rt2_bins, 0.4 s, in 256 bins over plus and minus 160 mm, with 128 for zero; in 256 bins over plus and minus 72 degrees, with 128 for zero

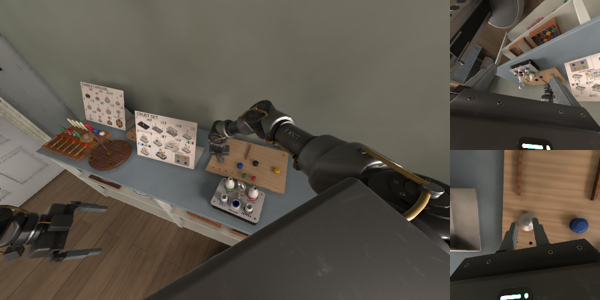R 653 -269 76, 30 -17 -94, -49 -87 0, 31. L 389 250 319, -7 -57 -82, 99 -13 0, 110. Base. Camera 119 -34 814, 58 -29 -76, -45 -89 0

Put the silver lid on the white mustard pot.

0 127 128 124 128 128 128 184 128 128 128 128 128 128 0 128 128 128
